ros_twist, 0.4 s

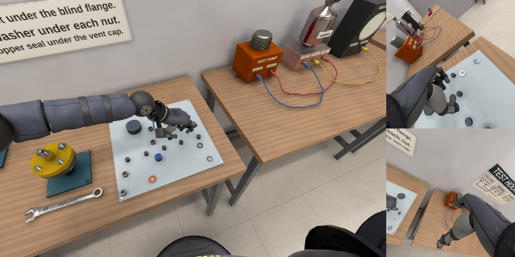R 479 -292 509, 0 0 -100, 100 0 0, 96, tips 15 -12 123, 21 106 124, 4 106 125, -13 107 122, -28 104 102. L 516 -37 54, 0 0 -100, -27 96 0, 20, tips 17 -23 107, 17 -71 107, 6 -44 74, -10 -41 66, -22 -39 59. Camera 124 -13 602, 60 -10 -79, -17 -99 0

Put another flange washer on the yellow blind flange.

right_twist: {linear: {x: 0.000, y: 0.000, z: 0.000}, angular: {x: 0.00, y: 0.00, z: 0.00}}
right_gripper: {position: 0.096}
right_thumb: {thumb_x: 0.000, thumb_y: 0.000, thumb_z: 0.000}
right_index: {index_x: 0.000, index_y: 0.000, index_z: 0.000}
right_middle: {middle_x: 0.000, middle_y: 0.000, middle_z: 0.000}
right_ring: {ring_x: 0.000, ring_y: 0.000, ring_z: 0.000}
right_little: {little_x: 0.000, little_y: 0.000, little_z: 0.000}
left_twist: {linear: {x: -0.044, y: -0.150, z: -0.061}, angular: {x: 0.01, y: 0.00, z: -0.14}}
left_gripper: {position: 0.020}
left_thumb: {thumb_x: 0.000, thumb_y: 0.000, thumb_z: 0.000}
left_index: {index_x: 0.000, index_y: 0.000, index_z: 0.000}
left_middle: {middle_x: 0.000, middle_y: 0.000, middle_z: 0.000}
left_ring: {ring_x: 0.000, ring_y: 0.000, ring_z: 0.000}
left_little: {little_x: 0.000, little_y: 0.000, little_z: 0.000}
